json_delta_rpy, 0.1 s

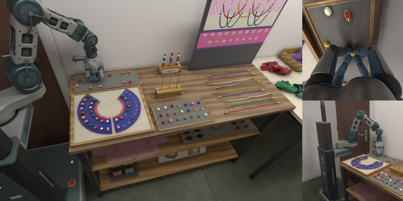R 284 -440 23, 0 0 -100, 61 -79 0, 15, tips 0 -17 157, 18 0 157, 0 17 157, -16 0 157. Base. Camera -612 -480 787, 63 -23 -74, -26 -96 7

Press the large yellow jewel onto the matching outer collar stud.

{"arm": {"position": {"x": -1.5, "y": -0.8, "z": 7.2}, "grip": 0.08, "middle": {"middle_x": 0.0, "middle_y": 0.2, "middle_z": -1.0}, "ring": {"ring_x": 0.5, "ring_y": 0.0, "ring_z": -0.9}}}
